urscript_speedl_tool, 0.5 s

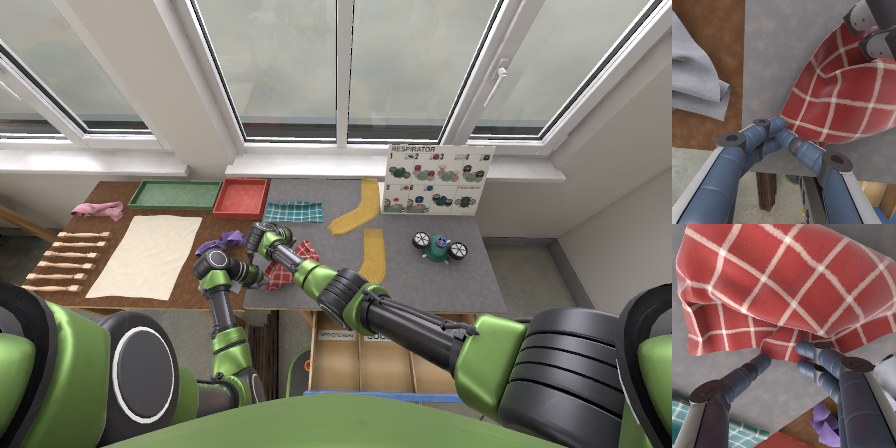R -204 855 412, -10 99 2, -67 -5 -74, 27, tips 0 -23 145, 12 21 147, -12 21 147. L -280 856 288, 1 100 9, 100 -1 0, 0, tips 0 0 143, 12 -6 148, -12 -10 145. Base. Head 0 57. Camera 1651, 0 84 54, 100 0 0

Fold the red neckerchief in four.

speedl(in_tool([0.002, -0.001, 0.021, 0.00, 0.00, 0.00]), a=5) # right
rq_move(201) # right
set_thumb([0.000, 0.000, 0.000]) # right
set_index([0.000, 0.000, 0.000]) # right
set_middle([0.000, 0.000, 0.000]) # right
speedl(in_tool([0.000, 0.000, 0.000, 0.00, 0.00, 0.00]), a=5) # left
rq_move(255) # left
set_thumb([0.000, 0.000, 0.000]) # left
set_index([0.000, 0.000, 0.000]) # left
set_middle([0.000, 0.000, 0.000]) # left
set_base([0.000, 0.000, 0.000])
set_head([0.00, 0.00])
